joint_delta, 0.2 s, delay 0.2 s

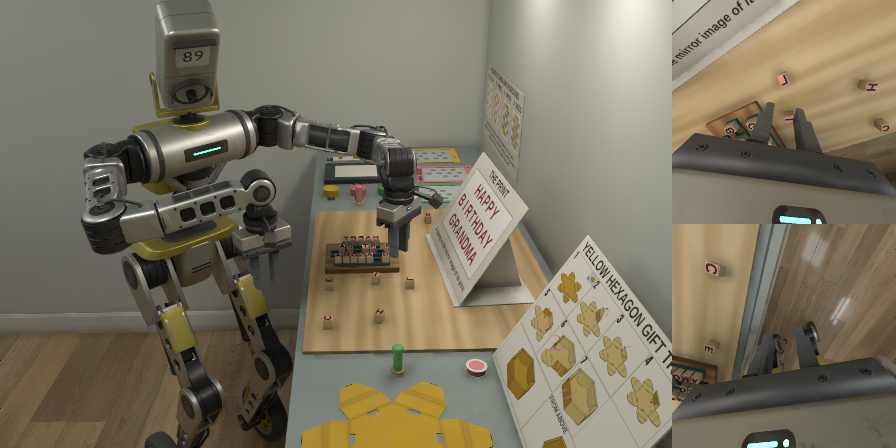R joints 86 26 -80 96 -93 98 78, 445 -77 105, 0 0 -100, -15 -99 0, 28. L joints 81 35 -69 75 -102 102 48, 539 223 106, 0 0 -100, 19 -98 0, 28. Torso joints 357. Base. Camera 1450 -718 790, -69 58 -43, 65 76 -3

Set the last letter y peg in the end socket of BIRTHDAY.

R500501500502500500501500 L500501500502500500500500 B499500639
